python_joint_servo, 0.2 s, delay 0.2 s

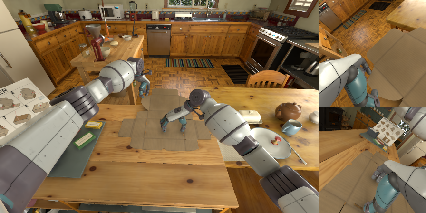R joints 60 22 -46 85 76 -81 -54, 682 10 22, 0 1 -100, -11 99 1, 81, tips 22 6 153, 30 109 154, 6 108 154. L joints 87 21 -64 40 65 -73 7, 924 242 56, -39 1 -92, -91 14 38, 35, tips 23 -21 138, 23 -98 140, 8 -54 93. Torso joints 523. Base. Head 9 41. Camera 162 13 646, 75 11 -66, 15 -99 0
right.servo_j([1.055, 0.389, -0.806, 1.489, 1.320, -1.419, -0.949])
right.gripper.move(0.081)
right.move_thumb(0.022, 0.006, 0.153)
right.move_index(0.030, 0.109, 0.154)
right.move_middle(0.006, 0.108, 0.154)
left.servo_j([1.518, 0.373, -1.113, 0.695, 1.127, -1.277, 0.129])
left.gripper.move(0.035)
left.move_thumb(0.023, -0.021, 0.138)
left.move_index(0.023, -0.098, 0.140)
left.move_middle(0.008, -0.054, 0.093)
torso.move(0.523)
base.move(0.000, 0.000, 0.000)
head.move(0.151, 0.720)

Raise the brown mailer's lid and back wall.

right.servo_j([1.041, 0.385, -0.803, 1.461, 1.328, -1.405, -0.980])
right.gripper.move(0.078)
right.move_thumb(0.021, 0.011, 0.154)
right.move_index(0.030, 0.109, 0.155)
right.move_middle(0.005, 0.110, 0.156)
left.servo_j([1.540, 0.458, -1.061, 0.845, 1.230, -1.399, 0.164])
left.gripper.move(0.031)
left.move_thumb(0.023, -0.020, 0.138)
left.move_index(0.024, -0.089, 0.138)
left.move_middle(0.009, -0.055, 0.094)
torso.move(0.522)
